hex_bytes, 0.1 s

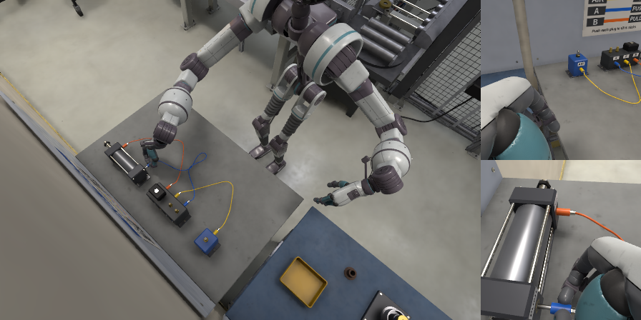R -385 1223 560, -10 82 -57, -59 41 70, 0, tips 24 43 133, 28 70 136, 9 55 79. L 405 1074 379, -35 86 36, 71 0 70, 50, tips 21 -10 153, 22 -106 154, 8 -55 93. Base. Camera 2110, 4 90 44, 100 -5 0

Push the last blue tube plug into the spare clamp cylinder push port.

8048008067F27C8814FFF80B81C7F18057E77E780080080080080080080080080094E800800800800800800800800800800800800
